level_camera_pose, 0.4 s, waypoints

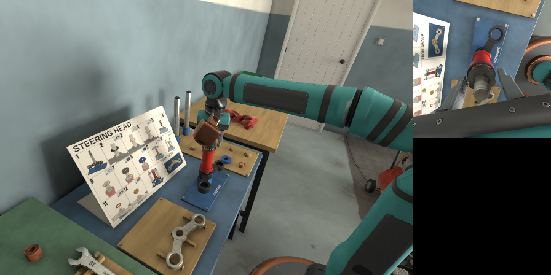R 58 427 662, 0 100 0, 100 0 -3, 57. Camera 642, 6 52 85, 99 -11 0
R515607415500600500600500497057

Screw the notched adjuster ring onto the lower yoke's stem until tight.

R514607415500600500595500530021
